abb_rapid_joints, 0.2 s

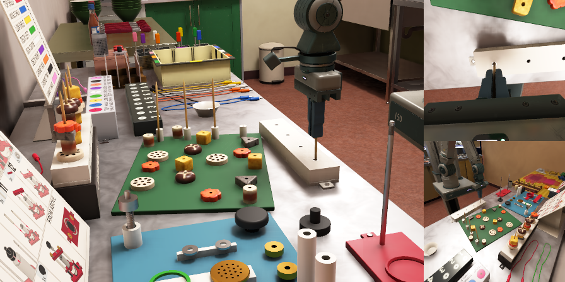R joints -24 20 -11 131 7 30 1, 417 93 98, 0 0 -100, 12 -99 0, 4. Torso joints 489. Base. Camera 690 975 422, -7 -93 -35, -99 10 -5
MoveAbsJ [-23.8,19.7,-10.5,130.5,7.4,30.5,0.7], vmax, fine, tool0;
g_MoveTo 3.9;
Set_torso [489.1];
Set_base [0.0,0.0,0.0];

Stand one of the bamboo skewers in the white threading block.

MoveAbsJ [-23.9,19.8,-10.6,130.4,7.3,30.9,0.8], vmax, fine, tool0;
g_MoveTo 0.0;
